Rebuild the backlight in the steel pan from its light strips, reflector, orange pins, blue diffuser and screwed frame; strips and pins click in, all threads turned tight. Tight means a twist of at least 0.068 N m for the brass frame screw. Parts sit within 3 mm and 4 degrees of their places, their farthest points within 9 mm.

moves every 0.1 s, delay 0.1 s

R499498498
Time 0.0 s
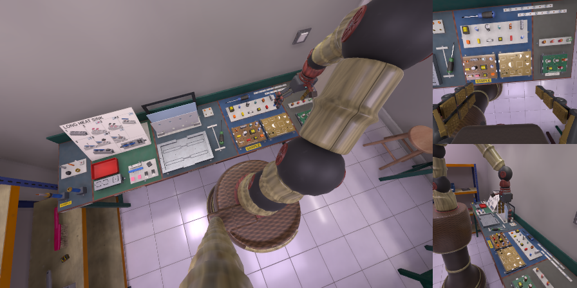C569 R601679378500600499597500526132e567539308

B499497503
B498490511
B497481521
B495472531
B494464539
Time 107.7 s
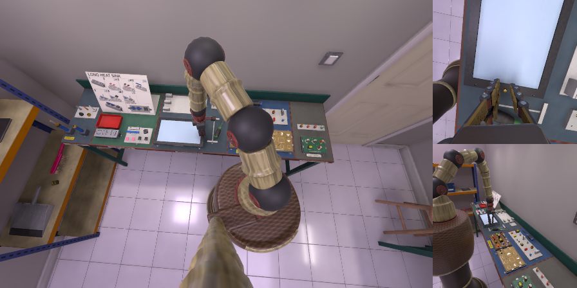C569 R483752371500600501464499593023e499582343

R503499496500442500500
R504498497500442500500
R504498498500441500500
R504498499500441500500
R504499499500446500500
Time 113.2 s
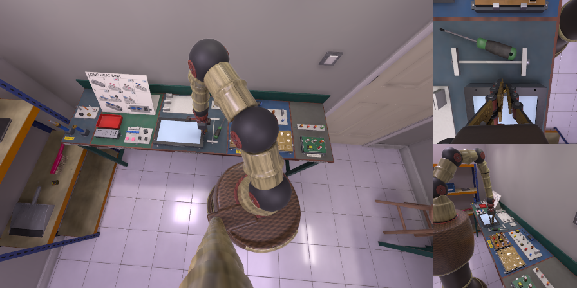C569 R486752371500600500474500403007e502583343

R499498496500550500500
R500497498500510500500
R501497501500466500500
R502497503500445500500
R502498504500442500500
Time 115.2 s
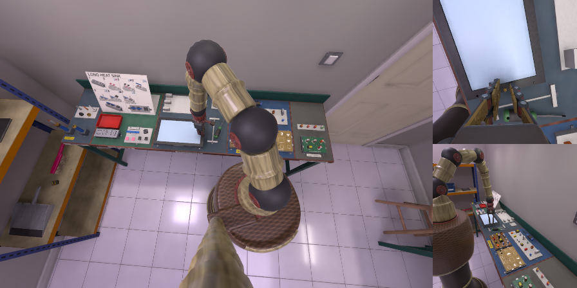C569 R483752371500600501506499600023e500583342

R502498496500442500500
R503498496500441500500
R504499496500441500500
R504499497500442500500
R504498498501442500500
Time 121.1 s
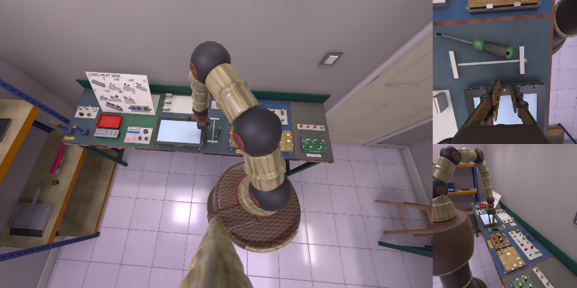C569 R486752372501600499511499401022e503583341

R499498503500441500500
R499498502500441501500
R498499501500442501500
R498499501500442500500
R498498500501442500500
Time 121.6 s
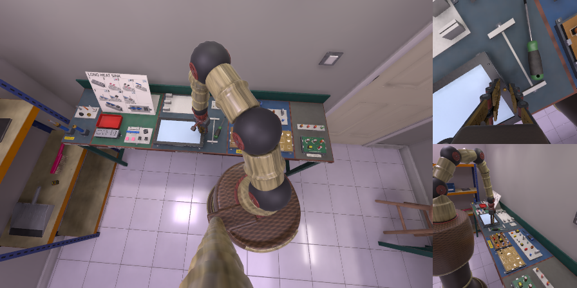C569 R485752373500600500594500465022e502584341

R498498499501441500500
R498498498500441500500
R498498498500442500500
R499499497500442500500
R499499496500441500500
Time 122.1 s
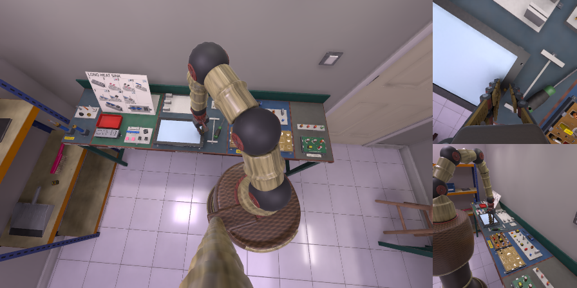C569 R483752373500600500574500567022e501584341

R499498496501441500500
R500498496501442500500
R501498496500442500500
R502498497500442500500
R503498497500441500500
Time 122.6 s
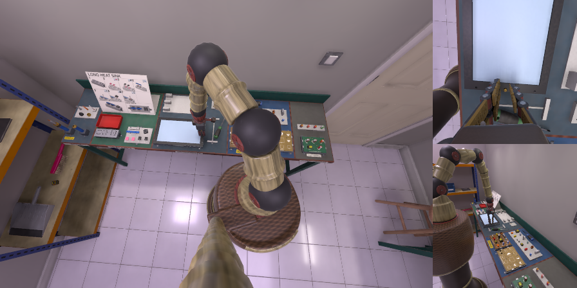C569 R483752371500600500474500597022e501583340

R504498496500441500500
R504498497500442500500
R504499497500442500500
R504499498500441500500
R504499499501445500500
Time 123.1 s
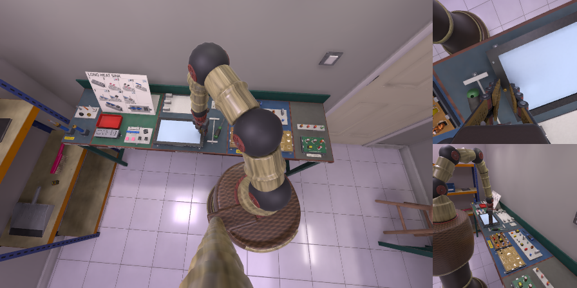C569 R484752370500600499402500521022e502583340

R503498500501466500500
R502498499500488500500
hold
hold
hold
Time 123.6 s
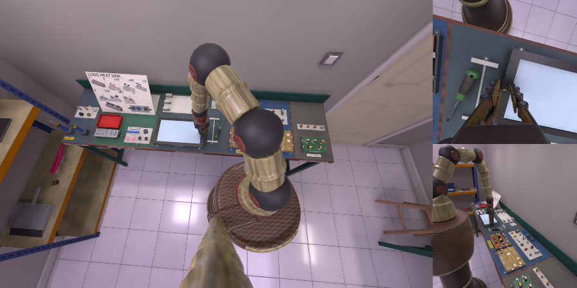C569 R485752370500600500402500480022e502583340

R502499500
R502500500
hold
R501498499
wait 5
R501498499500500500478
R501498499500501500500
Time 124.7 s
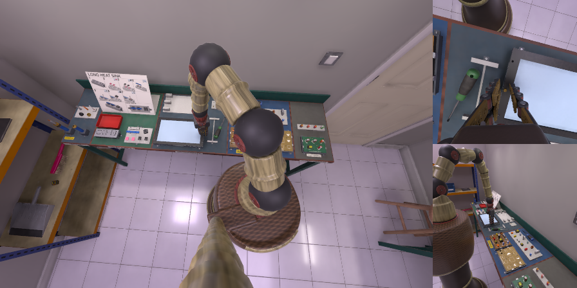C569 R485752370500600500402500480022e502583340

hold
hold
R501499500
R501499500500504501500
R500499500500524501500
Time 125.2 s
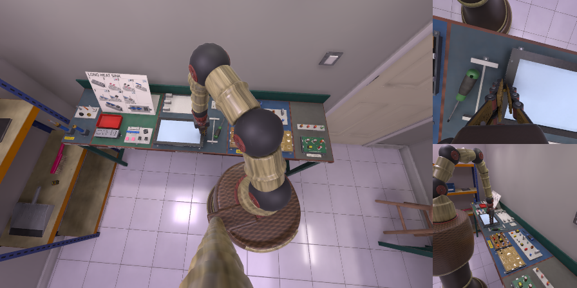C569 R485752370499600499401499483008e502583340

R499499500500545500500
R498499500500556500500
R498499501500555500500
R499499501500542500500
R500499501500528501500
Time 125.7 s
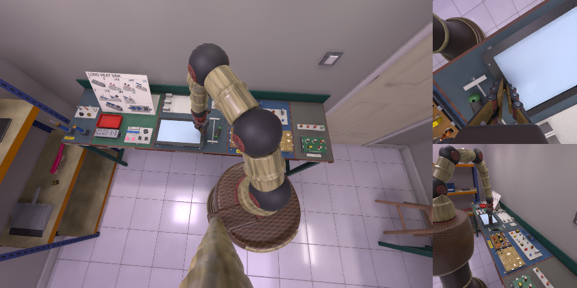C569 R484752370500600500424500565007e501583340

R501499500500521501500
R501499500500519500500
R501499500500519500500
R501499500500522500500
R501499501500536500500
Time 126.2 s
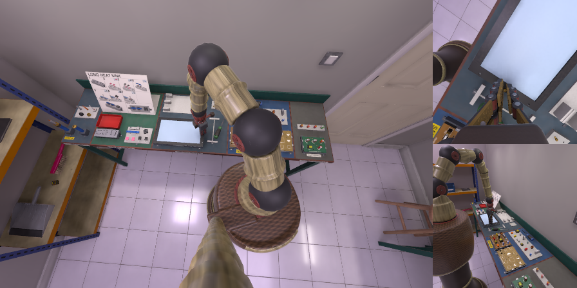C569 R483752371499600500455500589007e501584340

R501499502500550500500
R501499503500557500500
R502499503500558500500
R503499503500558500500
R503499502500558500500
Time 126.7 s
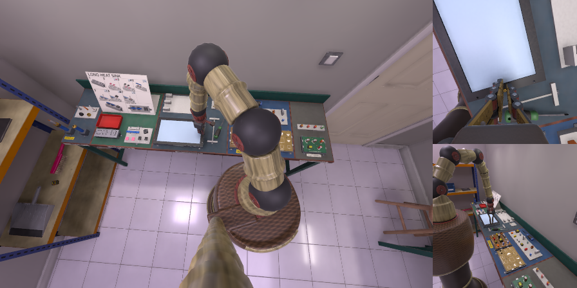C569 R483752373500600500552500585007e501584341

R504499502500559500500
R504499501500559500500
R505499500500558500500
R505499500500558500500
R505499499500559500500
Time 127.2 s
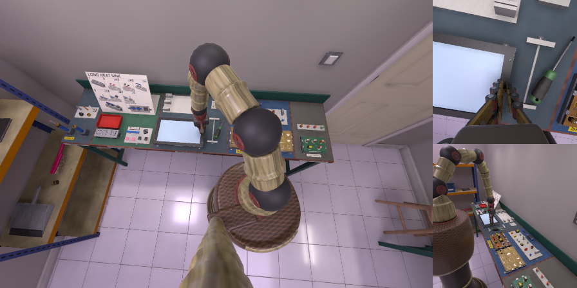C569 R484752373500600500600500493007e502584341

R505499498500559500500
R504499497500558500500
R504499497499558500500
R503499496499559500500
R502499496500559500500
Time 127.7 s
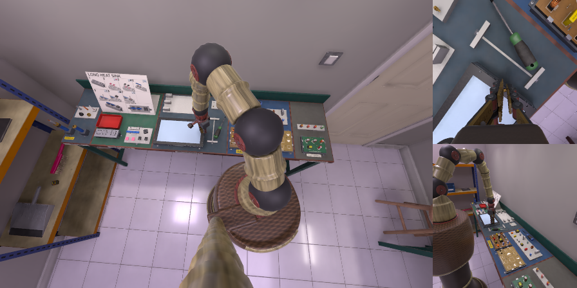C569 R486752372500600499539499408007e503584341

R501499496500558500500
R501499496500558500510
R500499496500559500500
R500499497500551500500
R501498499500510500500
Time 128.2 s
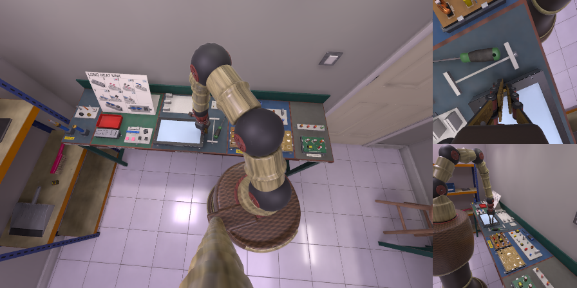C569 R486752371500600500439500420008e503584340

R502497502500466500500
R502497503500446500500
R501498503500442500500
R501498502500441500500
R500498502500441500500
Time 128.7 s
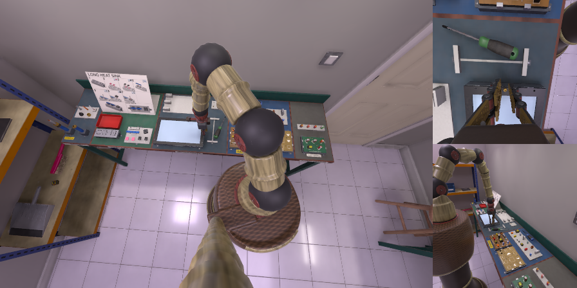C569 R486752372501600500522500403017e503584340

R499498502500441500500
R499498502500442500500
R499499501500442500500
R498499501500441500500
R498498500500441500500
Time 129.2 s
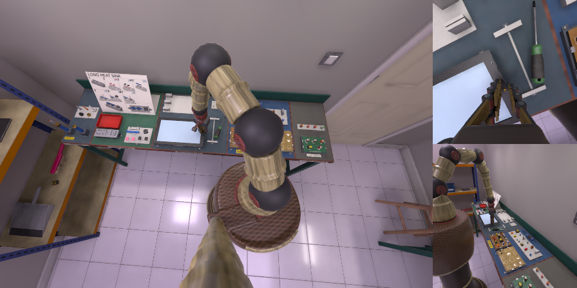C569 R485752373501600500597499476017e503584340

R498498499500442500500
R498498498500442500500
R498498498501441500500
R498498497501441500500
R499499496500442500500
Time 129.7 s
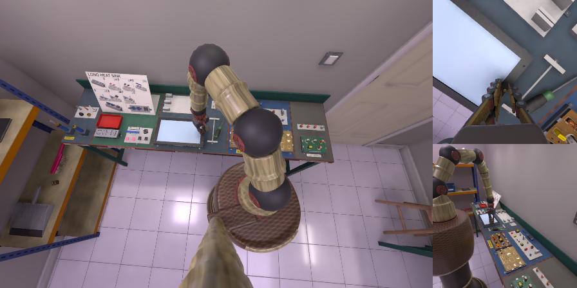C569 R483752373500600501566499575017e502584340

R500499496500442500500
R501499496500441500500
R501498496500441500500
R501498496500442500500
R503498497501442500500
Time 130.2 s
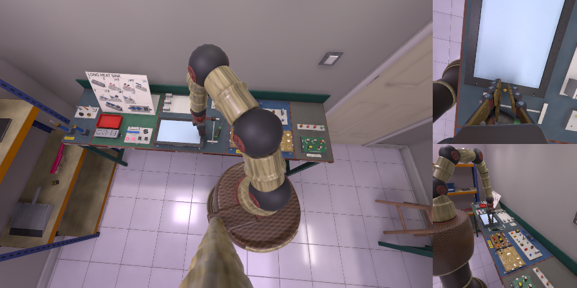C569 R483752371500600500464500593017e501584339

R504498497501441500500
R504498497500441500500
R504498498500442500500
R504498499500442500500
R504498499500445500500
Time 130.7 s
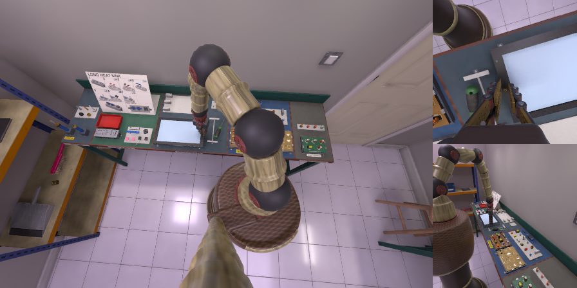C569 R484752370499600500401499510017e502583339

R503499499500466500500
R502499499500488500500
hold
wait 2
R501499499
R501500499
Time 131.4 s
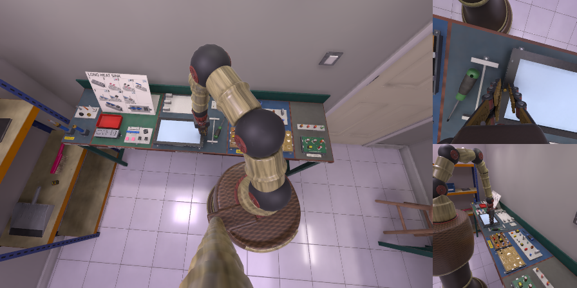C569 R485752370500600499402500480017e503584339

hold
R501498499
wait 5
R501499500500500500483
R501499500500501500500
hold
hold
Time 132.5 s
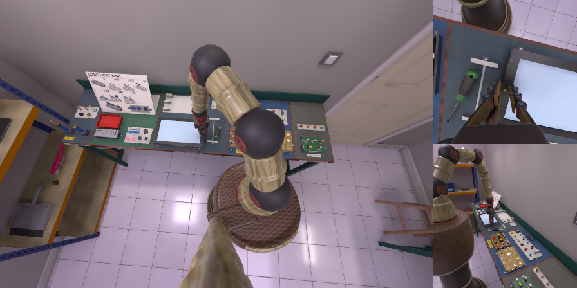C569 R485752370500600499402500481016e502584339

hold
R501498499500504501500
R500498499500522501500
R499498499500542500500
R498498499500552500500
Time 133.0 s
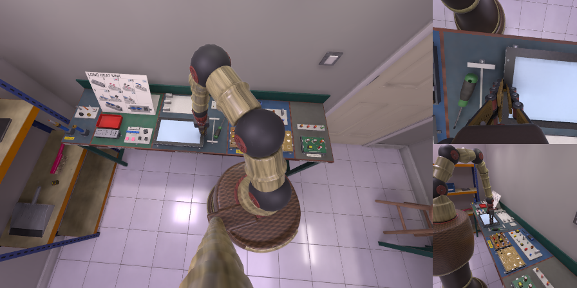C569 R484752370499600500401499513007e502584339

R498498500500555500500
R498498501500555500500
R499498501500555501500
R499498502500555501500
R500498502500555500500
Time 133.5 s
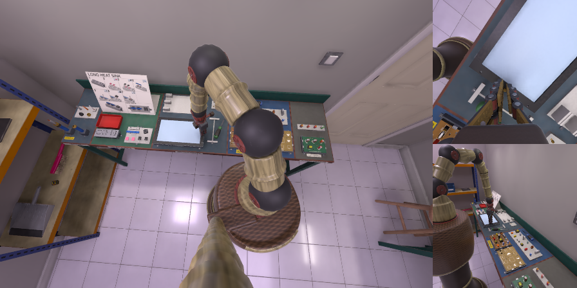C569 R483752371500600500460500592007e502584339

R500498502500555500500
R501498503500556501500
R502498503500556501500
R502498502500553500500
R502498502500539500500
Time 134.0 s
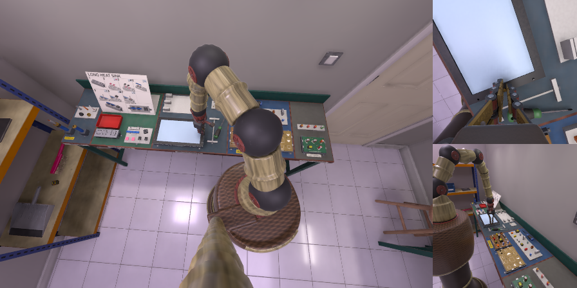C569 R483752373500600500558500582007e501584340

R502498501500526500500
R502498500500520500500
R502498500500518500500
R502498500500518500500
R502498500501521500500
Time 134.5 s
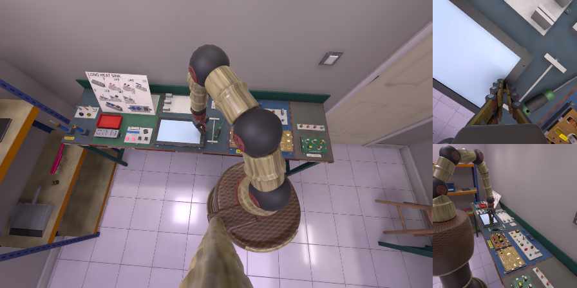C569 R484752373500600500586500552007e502585340

R503498501501533500500
R504498501500547501510
R504498500500554500500
R504498500500550500500
R503498500500524500500
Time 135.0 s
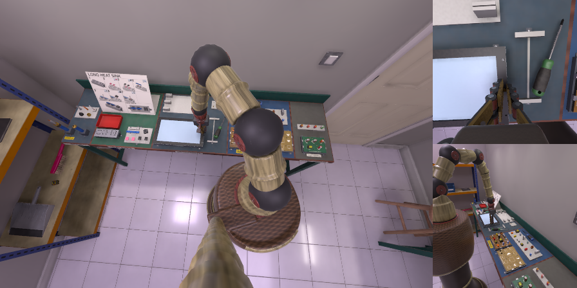C569 R485752373500600500596500474009e503585340

R501498499500497500500
R500498499501484500500
R500498499501481500500
R500498499500481500500
R500497499500479500500
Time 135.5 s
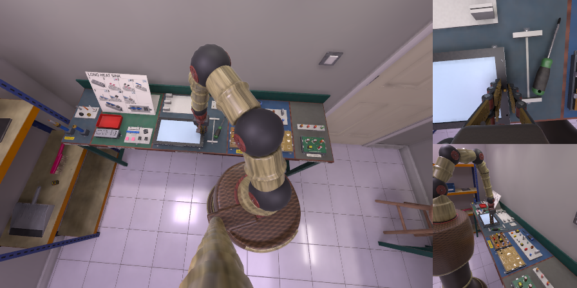C569 R485752373501600500600500494017e503584340

R499497499500467500500
R499498498500453500500
R498499498500446500500
R498499497500445500500
R499498497500445500500
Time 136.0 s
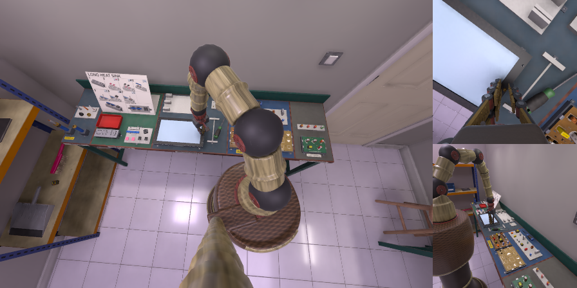C569 R483752373500600500571500571017e502584340

R500498496500445500500
R500498496501445500500
R501498496501445500500
R502498496500445500500
R502498497500445500500
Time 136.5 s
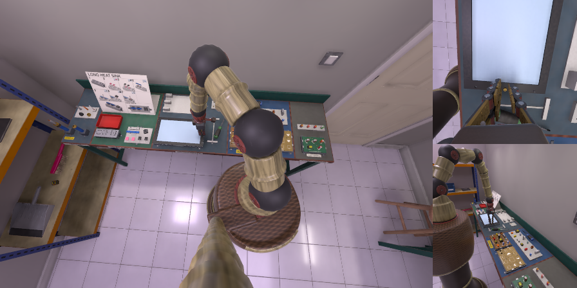C569 R483752371500600500476500597017e502584339

R502499497500445500500
R503499497500445500500
R504498497500444500500
R504498498501444500500
R505499498500445500500
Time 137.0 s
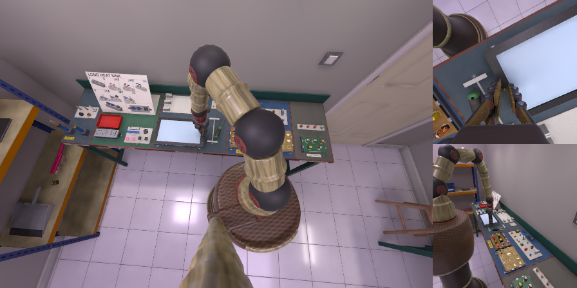C569 R484752370500600500404500528017e502583338

R505499499500449500500
R503498500500468500500
hold
R501498499500498500500
hold
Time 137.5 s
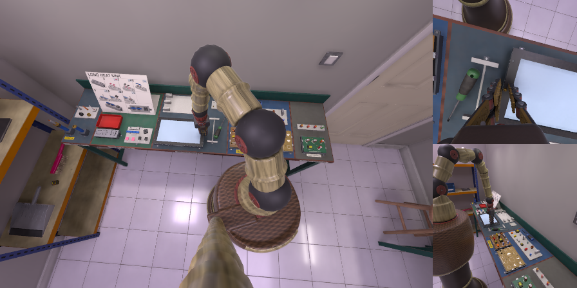C569 R485752370500600499402500480017e503584339

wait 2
R501499500
R501500500
hold
R501499499
R501498499
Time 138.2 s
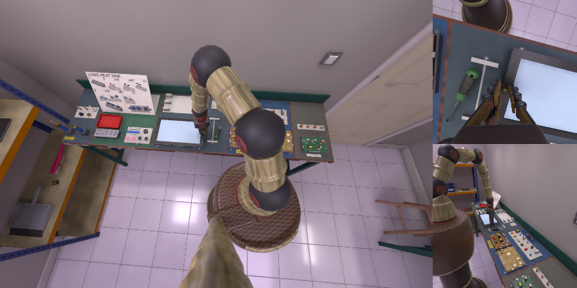C569 R485752370500600499402500480017e503584339

hold
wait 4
R501499499500501501483
hold
R501498499500501500500
hold
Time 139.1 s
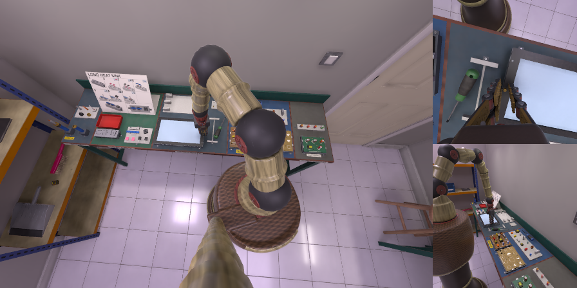C569 R485752370499600499402499481017e503584339

hold
R501499500500504500500
R500499500500522500500
R499499500500542500500
R498499500500552500500
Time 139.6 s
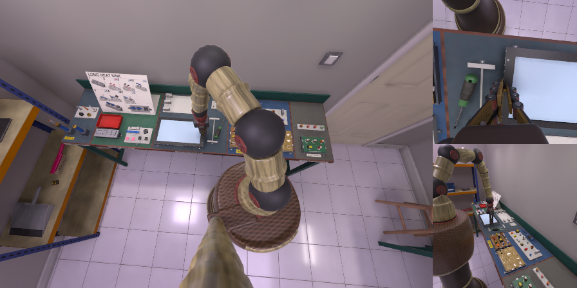C569 R484752370500600499401500513008e503584339

R498499501500552501500
R499499501501540501500
R500499501501526500500
R501499501500520500500
R501499500500519500500
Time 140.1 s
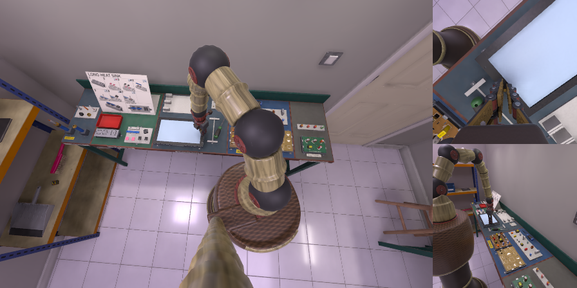C569 R483752371500600500431500572007e502584339

R501499500500518500500
R501499500500520500500
R501499501500533500500
R501499502500547500500
R501499502500554500500
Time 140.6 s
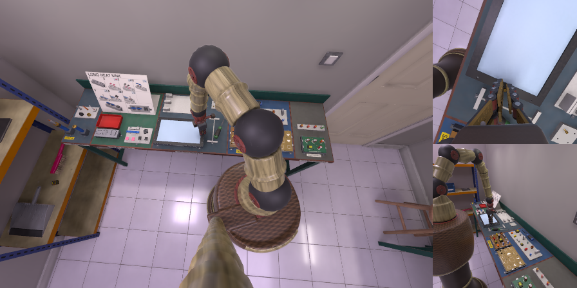C569 R483752371500600500480500598007e502584339

R502499502500552500500
R502499501500539500500
R502499501500526500500
R502499500500520500500
R502499500500518500500
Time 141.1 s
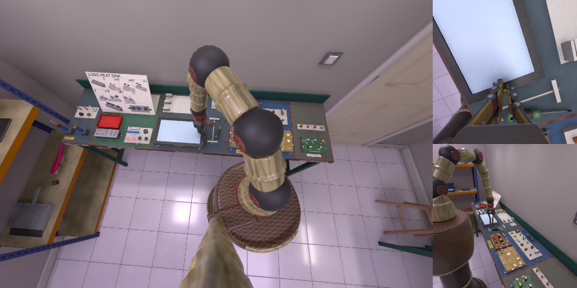C569 R483752372500600500546500589007e502585340

R502499500500518500500
R502499500500521500500
R503499500500533500500
R503499501500547500500
R504499500500554500500
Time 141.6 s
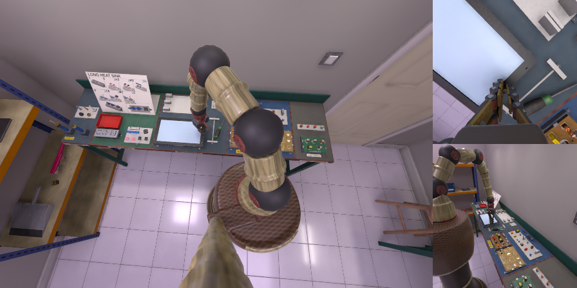C569 R483752373500600500586500551007e502585340

R504499500500555500510
R504499499500555500500
R504499499500548500500
R501498499500509500500
R499497501500468500500
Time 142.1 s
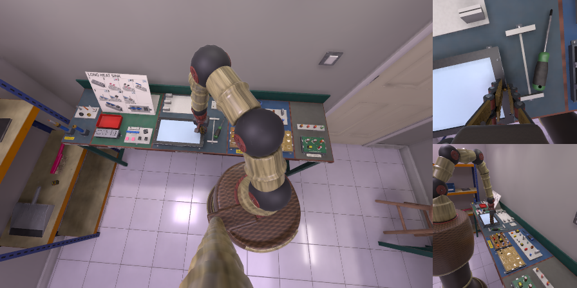C569 R485752373501600500598499478017e503585340

R498497500500449500500
R498497499500445500500
R498498498501444501500
R498498498501445501500
R499498497500445500500
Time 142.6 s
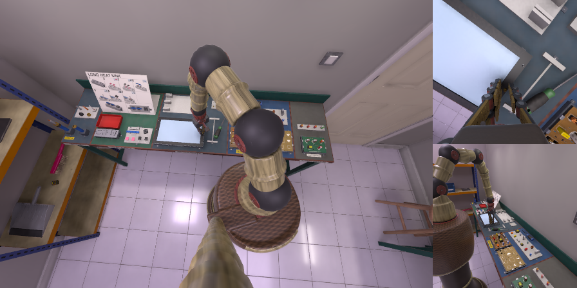C569 R483752373500600501571500570017e502584339

R500498496500445499500
R500499496500445500500
R501499496500445500500
R502498496500445500500
R502498496501444500500
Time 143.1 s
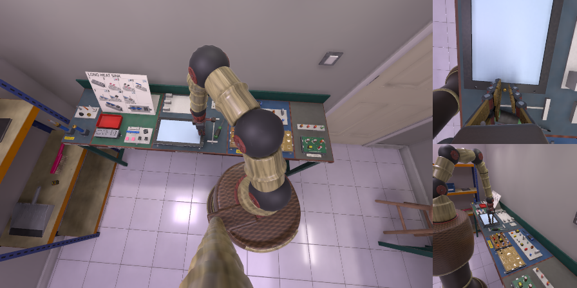C569 R483752371500600500476500597017e502584339

R503498496501444500500
R503499496500445500500
R503498498500445500500
R504498499500445500500
R505498499500445500500
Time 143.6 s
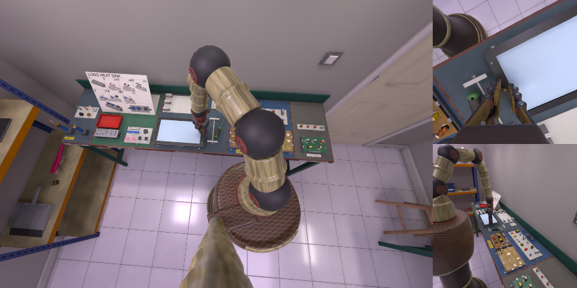C569 R484752370499600500404500529017e503584338

R504499499500449500500
R503498499500468500500
R502498499500488500500
hold
hold
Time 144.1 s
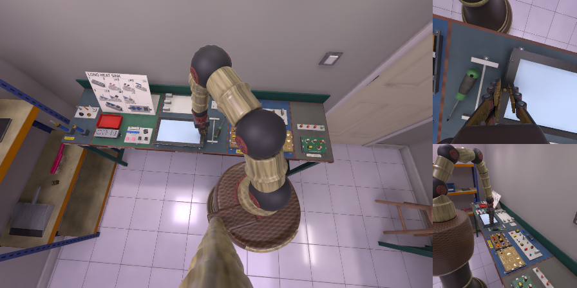C569 R485752370500600499402500479017e503584338

hold
R501500500
hold
R501500499
R501498499
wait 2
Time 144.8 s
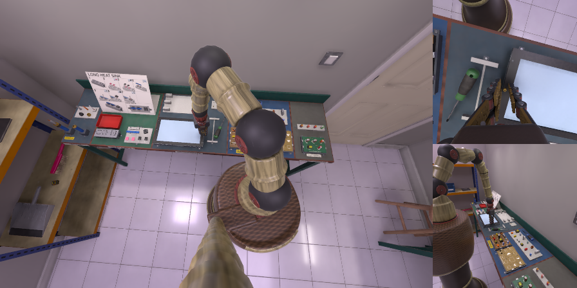C569 R485752370500600499402500480017e503584338

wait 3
R502499499500501500483
hold
R501498499
hold
hold
R501499500500504501500
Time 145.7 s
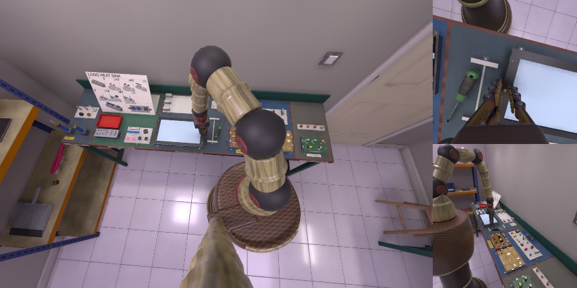C569 R485752370500600499402500481008e503584338

R500499500500522501500
R499499500500542500500
R498499500500552500500
R498499501500553500500
R499499502500554500500
